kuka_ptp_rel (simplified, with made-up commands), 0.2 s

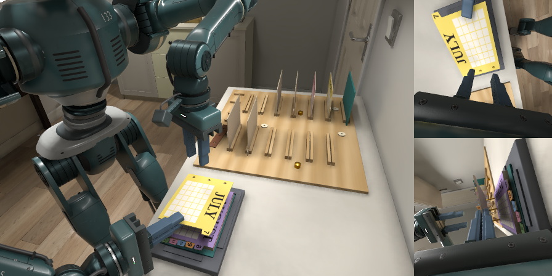R joints 75 51 -117 88 26 48 -53, 471 -112 79, 19 98 -7, 3 -7 -100, 2. L joints 105 14 -106 93 -75 77 156, 435 1 154, 0 -1 -100, -98 18 0, 32. Torso joints 423. Base. Camera 768 -346 521, -54 62 -56, 78 63 -6

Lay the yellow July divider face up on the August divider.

R: PTP_REL {A1 -0.13, A2 -0.14, A3 -0.02, A4 -0.07, A5 -0.09, A6 -0.20, A7 -0.13}
R: GRIP(0.1)
